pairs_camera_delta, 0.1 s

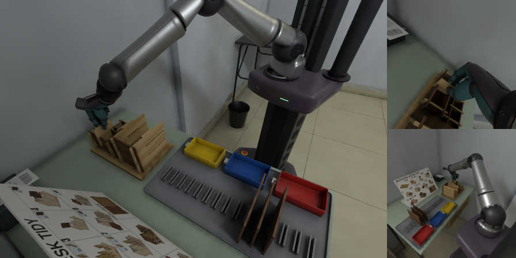R -332 -10 690, -1 77 64, -89 -29 34, 0, tips 15 40 124, 21 55 125, 4 54 123, -10 40 66, -21 39 59. Base. Camera 558, -5 -75 -66

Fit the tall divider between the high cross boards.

position x=-1 y=+1 z=+2 rotation rx=+0.0 ry=+0.0 rz=+0.0 grip=-1 thumb thumb_x=+1 thumb_y=+13 thumb_z=-4 index index_x=+0 index_y=-6 index_z=-2 middle middle_x=+1 middle_y=-5 middle_z=-3 ring ring_x=+0 ring_y=+0 ring_z=+0 little little_x=+0 little_y=+0 little_z=+0
